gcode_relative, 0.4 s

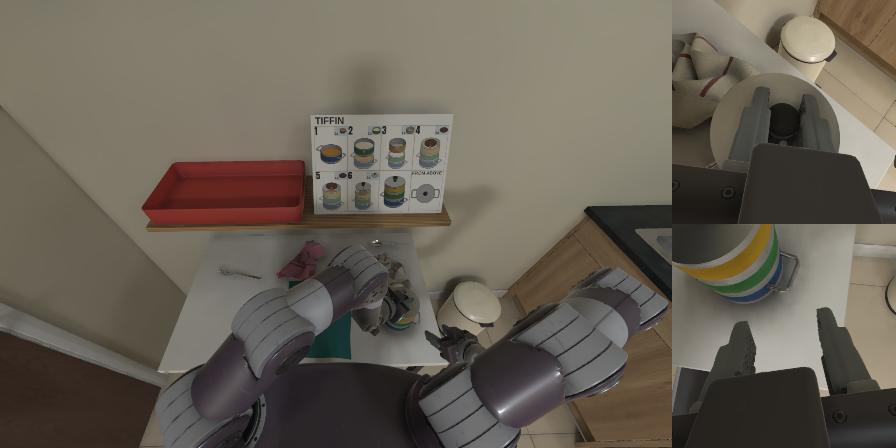R 289 -319 137, 61 20 -76, 30 -95 -1, 51. L 393 -235 166, 49 -67 -55, -81 -59 0, 24. Base. Head 0 48. Camera 21 -4 947, 67 0 -74, 0 -100 0

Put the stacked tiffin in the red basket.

T2 G91 G1 X0.4 Y0.0 Z7.2 A0.1 B0.2 C0.0 S0.3
